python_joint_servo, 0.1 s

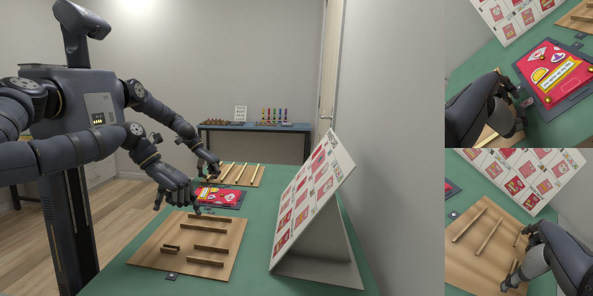R joints 61 54 -75 126 38 -78 68, 487 -174 92, 0 0 -100, 100 7 0, 72, tips 15 -12 123, 15 105 124, 6 44 74, -10 40 66, -21 39 60. L joints 14 61 -42 132 23 -64 61, 425 215 22, 4 -12 -99, -100 6 -5, 7, tips 17 -31 106, 18 -63 108, 6 -44 74, -10 -40 66, -22 -39 60. Torso joints 677. Camera 798 -727 412, -31 92 -24, 95 31 -2
right.servo_j([1.073, 0.939, -1.302, 2.199, 0.663, -1.361, 1.186])
right.gripper.move(0.072)
right.move_thumb(0.015, -0.012, 0.123)
right.move_index(0.015, 0.105, 0.124)
right.move_middle(0.006, 0.044, 0.074)
right.move_ring(-0.010, 0.040, 0.066)
right.move_little(-0.021, 0.039, 0.060)
left.servo_j([0.243, 1.065, -0.726, 2.310, 0.395, -1.113, 1.067])
left.gripper.move(0.007)
left.move_thumb(0.017, -0.031, 0.106)
left.move_index(0.018, -0.063, 0.108)
left.move_middle(0.006, -0.044, 0.074)
left.move_ring(-0.010, -0.040, 0.066)
left.move_little(-0.022, -0.039, 0.060)
torso.move(0.677)

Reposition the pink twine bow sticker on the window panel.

right.move_thumb(0.015, -0.013, 0.123)
right.move_middle(0.007, 0.043, 0.074)
left.servo_j([0.234, 1.060, -0.732, 2.294, 0.386, -1.089, 1.060])
left.gripper.move(0.008)
left.move_index(0.018, -0.062, 0.108)
left.move_middle(0.006, -0.044, 0.075)
left.move_ring(-0.010, -0.041, 0.066)
left.move_little(-0.021, -0.039, 0.060)
